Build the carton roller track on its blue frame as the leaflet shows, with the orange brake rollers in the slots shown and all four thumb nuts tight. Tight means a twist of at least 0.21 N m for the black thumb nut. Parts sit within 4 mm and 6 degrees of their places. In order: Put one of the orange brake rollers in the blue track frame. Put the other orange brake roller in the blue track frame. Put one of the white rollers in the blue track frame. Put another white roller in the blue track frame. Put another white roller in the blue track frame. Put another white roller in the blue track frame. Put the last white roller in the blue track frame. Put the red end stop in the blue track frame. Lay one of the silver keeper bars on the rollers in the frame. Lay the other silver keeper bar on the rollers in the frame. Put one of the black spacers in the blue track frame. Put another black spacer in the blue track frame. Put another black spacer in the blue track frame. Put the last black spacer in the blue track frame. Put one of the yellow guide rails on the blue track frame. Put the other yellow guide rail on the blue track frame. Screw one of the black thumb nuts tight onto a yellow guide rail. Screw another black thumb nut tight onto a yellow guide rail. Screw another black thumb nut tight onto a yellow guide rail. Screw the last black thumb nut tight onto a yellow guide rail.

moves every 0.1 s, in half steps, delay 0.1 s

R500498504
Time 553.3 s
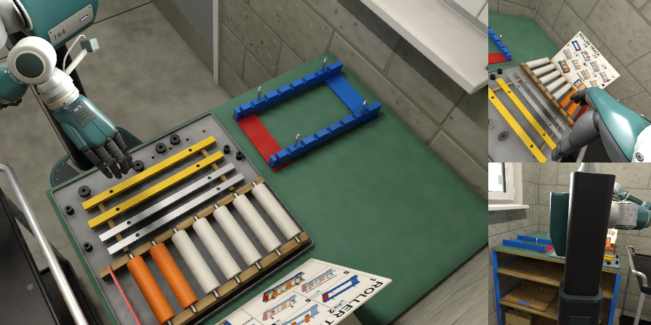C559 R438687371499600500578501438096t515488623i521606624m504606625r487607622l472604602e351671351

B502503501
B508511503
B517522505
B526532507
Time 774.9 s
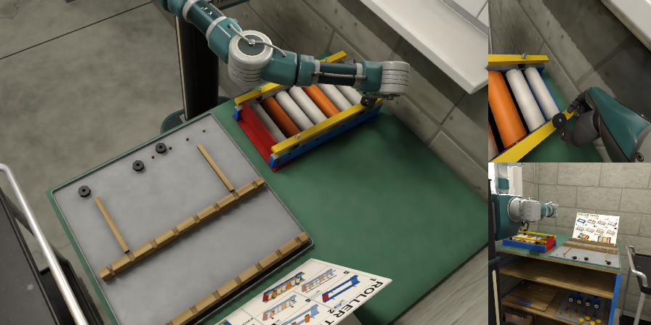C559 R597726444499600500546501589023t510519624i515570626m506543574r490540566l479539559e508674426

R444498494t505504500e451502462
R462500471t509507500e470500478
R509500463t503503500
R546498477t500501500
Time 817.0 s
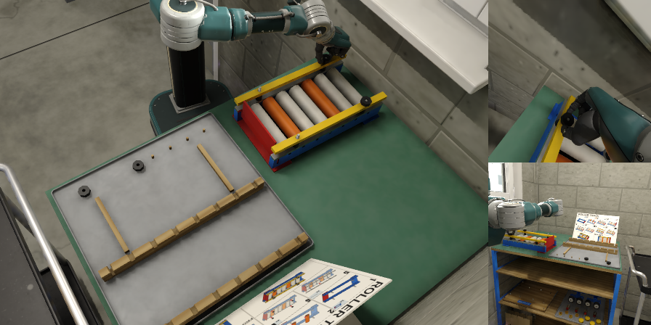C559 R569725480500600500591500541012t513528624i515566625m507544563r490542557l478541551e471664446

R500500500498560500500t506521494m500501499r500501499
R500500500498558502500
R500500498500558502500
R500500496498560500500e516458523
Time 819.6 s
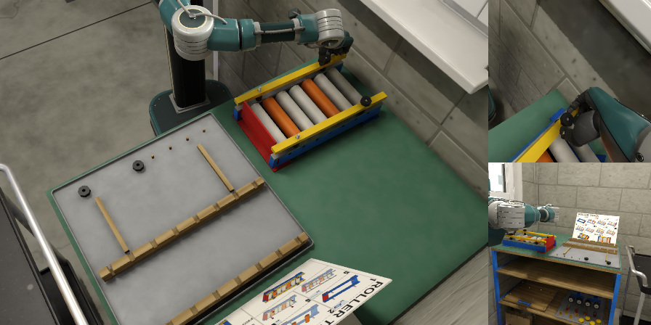C559 R570725480499600501556500583015t515526624i515568625m507543574r490540566l479539559e478677449

Rt500504499i500495499r500501499
R500500500t501511497i502488496m500500497r500500497l500501498
Rt502517495i503480494l500500497
Rt502518495i503480494m500500497r500500497
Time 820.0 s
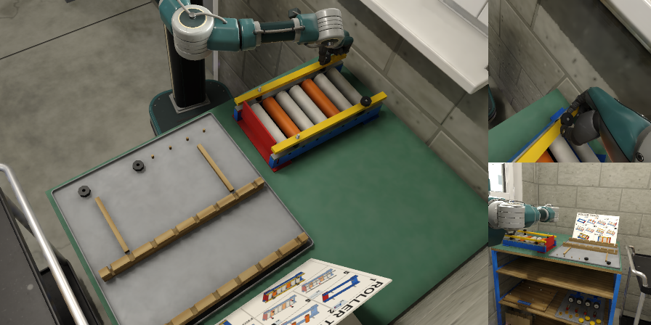C559 R570725480499600500557500582012t515528624i515567625m507544573r490540565l479539558e478677449

Ri503480494m500500497r500500497l501501498
R498498502500512500500m500500497r500500497l501501498
R498498502500534500500m500500497r500500497l501501498e479482486
R498500502500548500500t501518494i502481494m500500497r500500497l500500498
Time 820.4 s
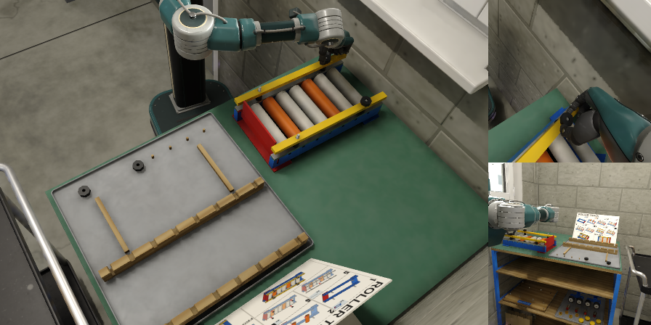C559 R570725480499600500566500575011t515529624i516566625m507544569r491540561l479540555e476675447

R498498502500552500500
R500498500500554500500t505518494m500500497r500501497l500500498e477452490
R500498500498554500500
R500498500498554500500t509517495m500500497l500501498
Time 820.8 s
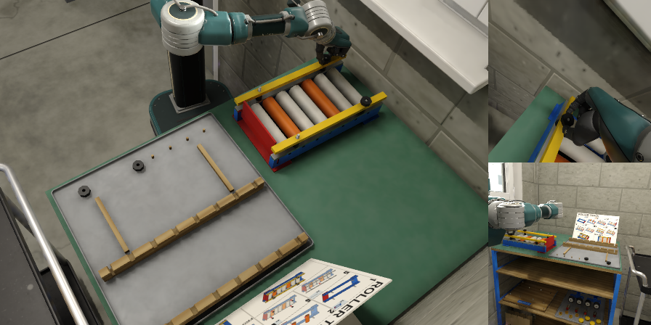C559 R570725480499600501587500550010t510529623i516566625m507544566r491540558l479540553e471666445

R500500500500556500500m500501498r499501499
R500498500500548500500t512518495
R498498500498534500500
R498498500498524500500t513518495m500501499r500501499l500501499
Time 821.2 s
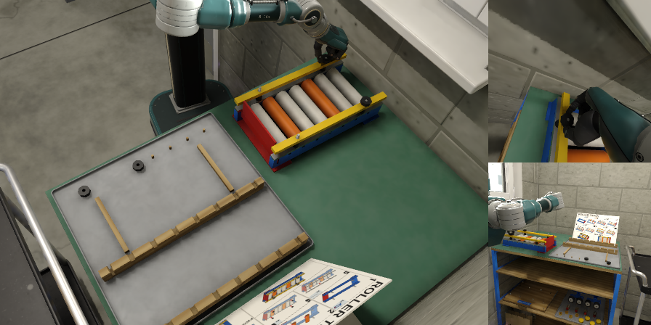C559 R570725480500600501599500517011t509529623i516565625m507545563r490541557l478541551e471655447

R498500502500500500500
hold
Rt514519494i501483494r500501500
hold
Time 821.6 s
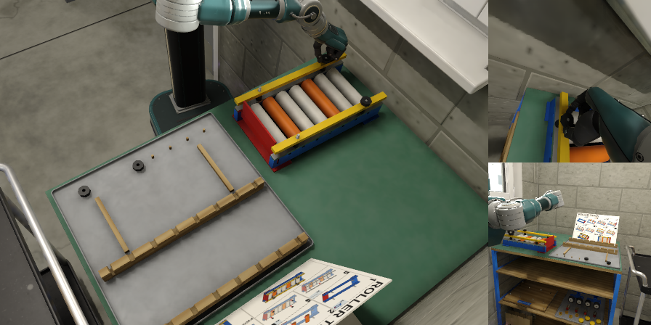C559 R570725480500600501599500516011t510529623i516565625m507545562r490542556l478542551e471656447

hold
R498498502t512517495i501485495
Rt506508498i500493498
Rt500499500i501500500
Rt500499500i500501500
Rt500498500i500501500
Rt501498500i500501500
Rt500496500i500503500
Rt503494501i500506500m500499505r500498503l500498504
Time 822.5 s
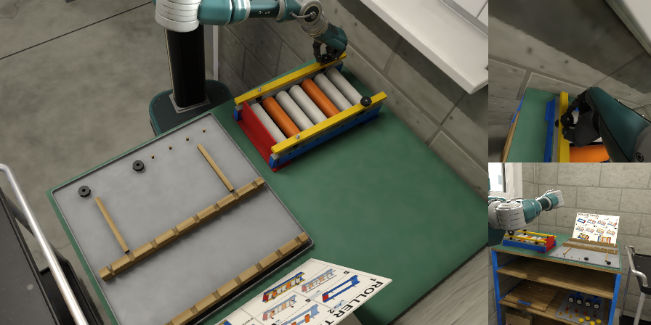C559 R569725480500600501599500515017t510526623i516569625m507545562r490543556l478542551e471655447

Rt504495501i499506500m500498507r500498506l500499503
Ri499502500m500499508r500499504l501498506
R502500504m500500506r500500502l500499502
Rt502499500m499500505r500500502l500500502
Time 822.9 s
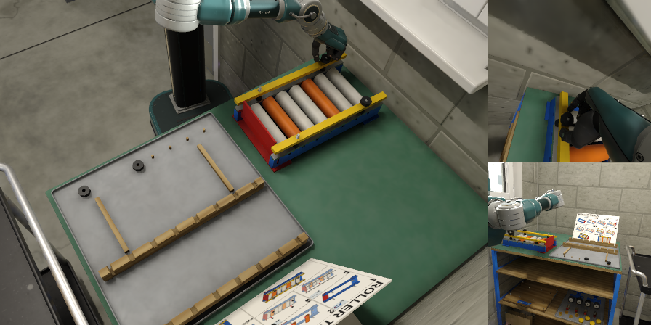C559 R570725480500600501599500515023t514521624i515573625m507544572r490541561l478540556e471655447

Rl500500502
Rr500500502
Rm500500501r500500502
Rr500500502l500500502
R494488500r500500502
R484466493r500500502l501500501e480480493
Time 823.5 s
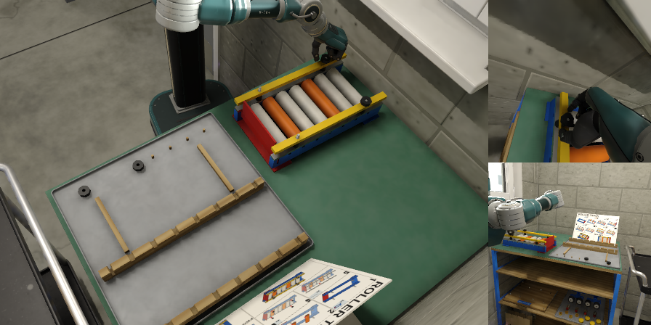C559 R569725480500600501599500515023t515520624i515573625m506543574r490541565l478540559e470655447

R460458477e455474483
R431470457r500499501l501499501e424482472
R410488443500502500500e402494469
R402494437e392506470
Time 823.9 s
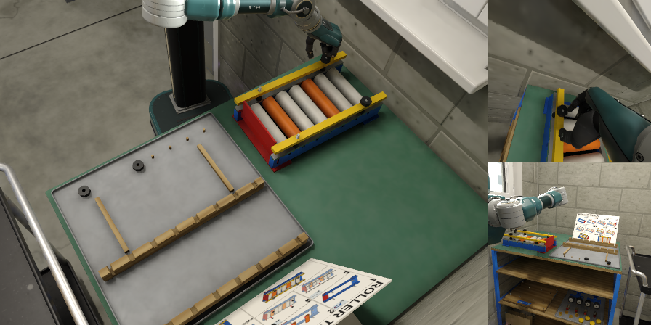C559 R556718472500600500599500514023t515520624i515573625m506543574r490540566l479539560e456651442

R402498439500502500500e389512476
R404502441e391514484
R406502441500502502500e394512492
R406500439e394514500
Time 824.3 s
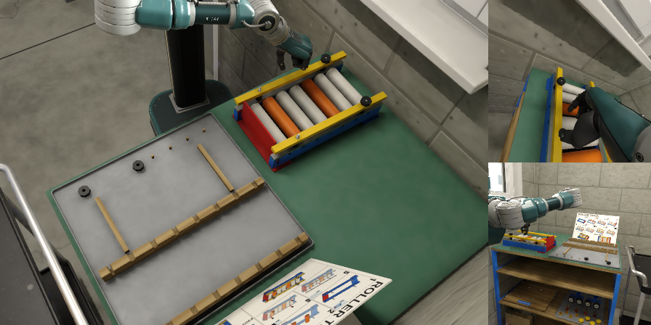C559 R535718459501600501599499513023t515520624i515573625m506543574r490540566l479539560e432653439

R406498439500502502500
R406500439
R406500441500502500500
R406500439e404520525
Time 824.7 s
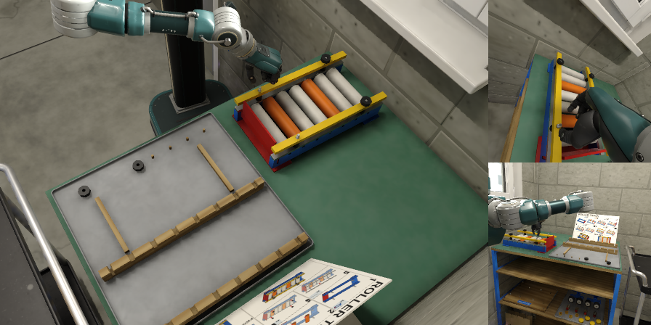C559 R515718445501600501599499511023t515520624i515573625m506543574r490540566l479539560e409658442

R406500441500502502500
R406498439
R406500439500502502500
R406500439e431516537
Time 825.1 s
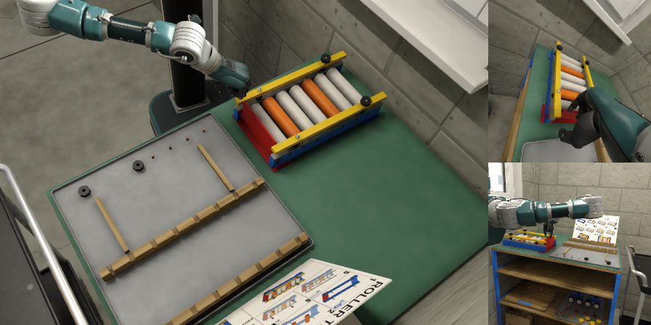C559 R497718434500600501599500510023t515520624i515573625m506543574r490540566l479539560e392663449

R406500441500502500500
R406498439
R404498439500502502500
R406500439500502502500
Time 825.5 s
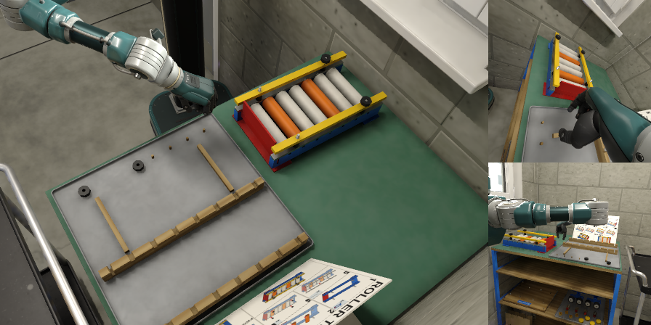C559 R476718421501600501600499509023t515520624i515573625m506543574r490540566l479539560e380666457

R406500439e470504526
R406498439498502500500
R408502441498504500500
R408514443500504502500
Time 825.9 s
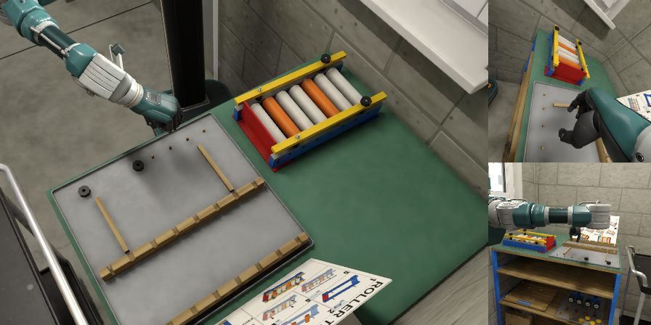C559 R453719406501600500600499507023t515520624i515573625m506543574r490540566l479539560e374668462

R425540452
R454574469
R479588486e506516494
R494574498
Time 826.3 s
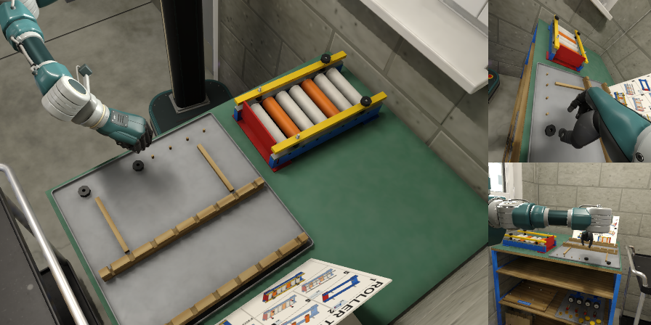C559 R441730399500600501600500506023t515520624i515573625m506543574r490540566l479539560e375671462

R500546502
R502520504
R502504502
hold
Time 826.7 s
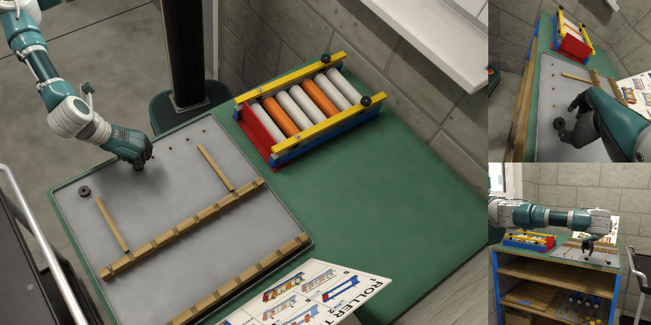C559 R441739398500600501600500506023t515520624i515573625m506543574r490540566l479539560e375673461

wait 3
R502496502
hold
hold
R502498502
hold
R502502502
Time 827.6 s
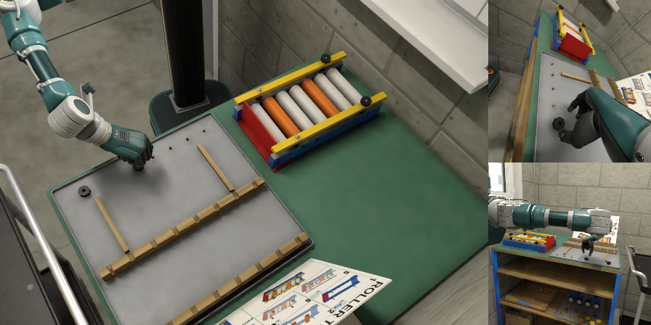C559 R441738398500600501600500506023t515520624i515573625m506543574r490540566l479539560e375673461

R500516502
R500534502
R500540502
R500536502t500503500i500498500
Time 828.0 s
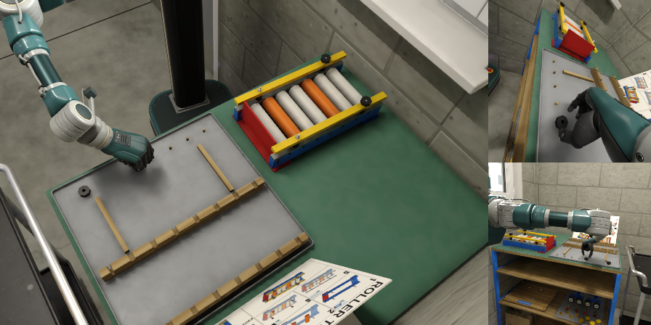C559 R441744398500600501600500506023t515520624i515573625m506543574r490540566l479539560e376674460

R500522504t500505500i500492500
R502508502i500490500
R502500502500502500500t500504500i500495500
Rt500504500i500496500
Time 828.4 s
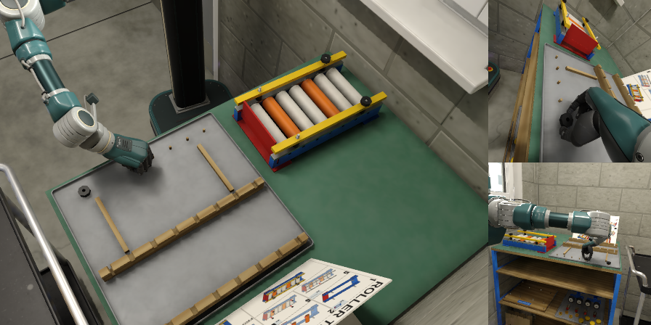C559 R441747398500600501600500505015t515525624i515566626m506543574r490540566l479539560e377675460

Rt500502499i500497499
Rt500506498i501491498m500500498r500501498l500501498
Rt501511497i502486496m500500497r500500497l500500497
Rt501514497i502486496m500500497l501500497
R502494504t501514497m500500497r500500497l501500497
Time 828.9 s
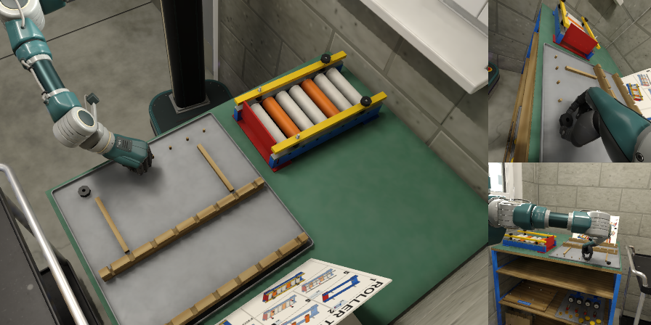C559 R441748398500600501600500505013t515526624i516563625m506543572r490540564l479539557e377675460

R500472504m500500497r500500497
R500444504m500500497l500500498
R502416504m500500497r500500497l500500498
R506398504
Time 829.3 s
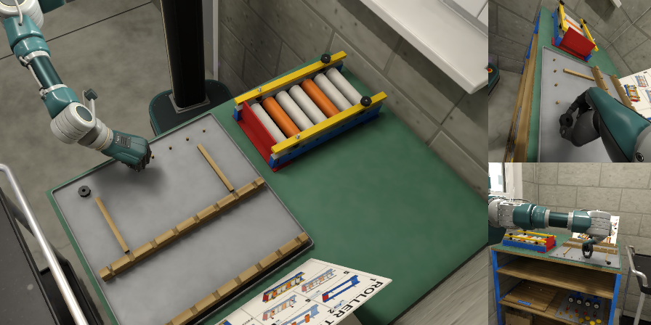C559 R441740398500600501600500505013t515526624i516564625m506544568r491540561l479539555e375673461

R520394505m500500497r500500497l500501498e504468498
R541406509e513468489
R575438514m500500497r499501498l500501498e526478478
R599474517e541488465
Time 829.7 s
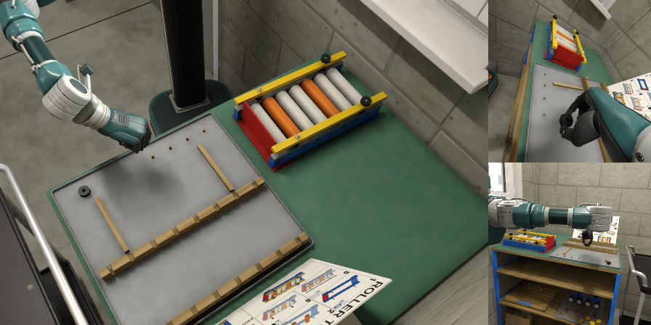C559 R447719399500600500600500505013t515526624i516564625m506544565r491540558l479540553e377667460

R611492516e549488461
R613498518500498500500m500501499r500501499l500501499
R611498520
R611498520
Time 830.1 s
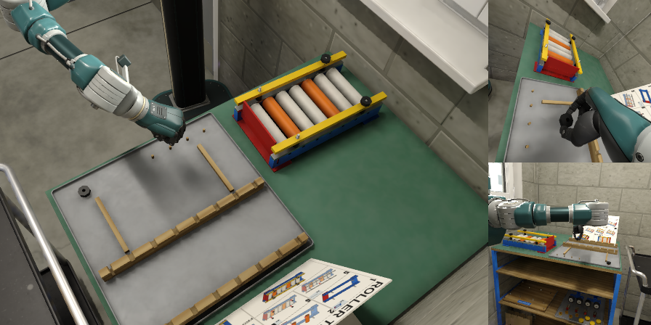C559 R470718402499600501600500506013t515526624i515564625m506544563r490541557l478541551e388665451

R611498518r500502499e571490461
R613498518e577486464
R611498518498498500500e579488468
R611498518e584494470
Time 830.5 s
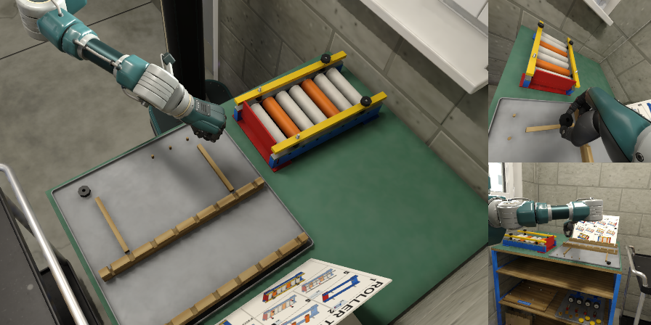C559 R497718405499600501600501507013t515526624i515564625m506545563r490543556l478541551e404662443

R611498518e584496476
R611498520e588496480
R611498520e591500485
R611500518498498498500e597502489
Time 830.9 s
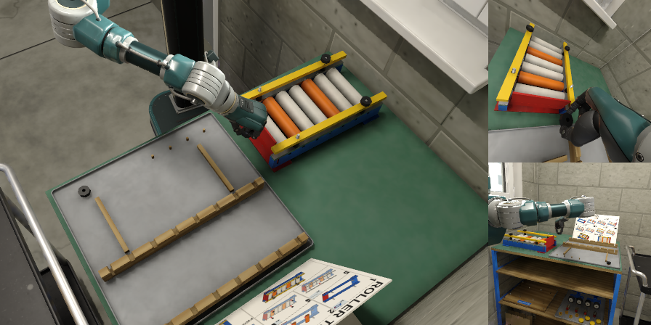C559 R521718408499600501600501507013t515526624i515564625m506545563r490543556l478541551e423661438

R611500518e603504493
R605500518e596504501
R583506514e580510504
R557512510e558514504
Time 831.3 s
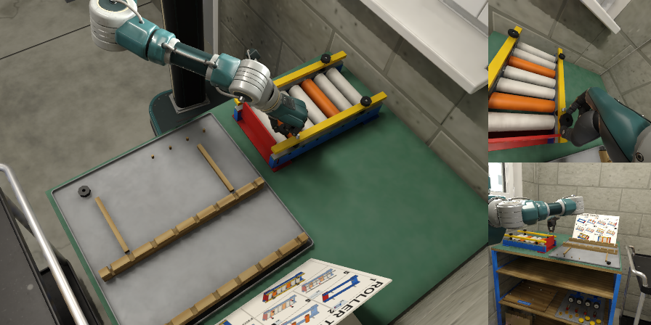C559 R542718411500600500600500508013t515526624i515564625m506545563r490543556l478541551e443662438

R528508506e530510502
R508502505
hold
hold
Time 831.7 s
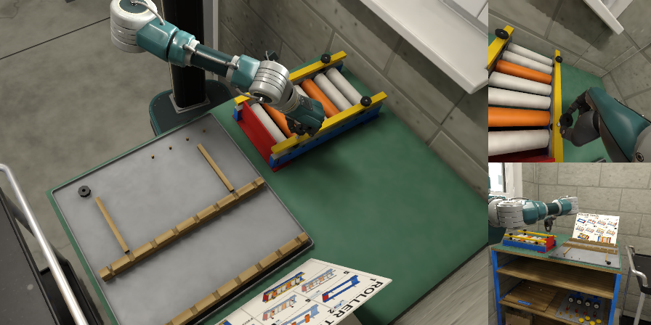C559 R546720411500600500600500508013t515526624i515564625m506545563r490543556l478541551e446662438

hold
hold
hold
R500500504
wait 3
R502500502t502514496
R500504500502500500500
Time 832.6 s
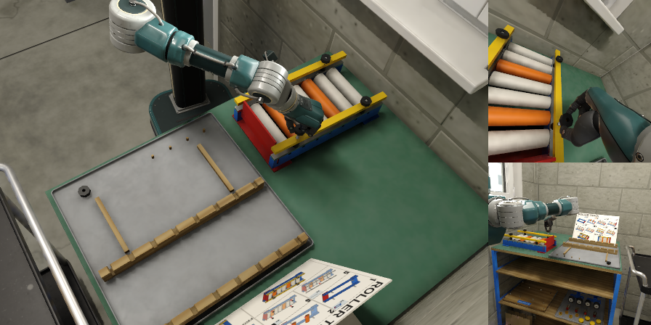C559 R546720411500600500600500508013t515526624i515564625m506545563r490543556l478541551e446663438

R500506500
R500508500
R500508502
R500508504
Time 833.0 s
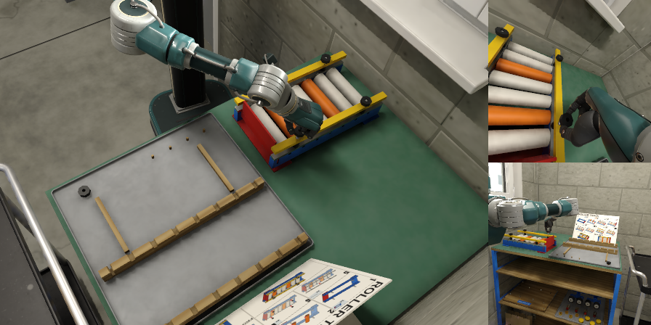C559 R546722411500600501600500508013t516526624i515564625m506545563r490543556l478541551e446664438

R500508504
R502508502
R502510502
R502508504
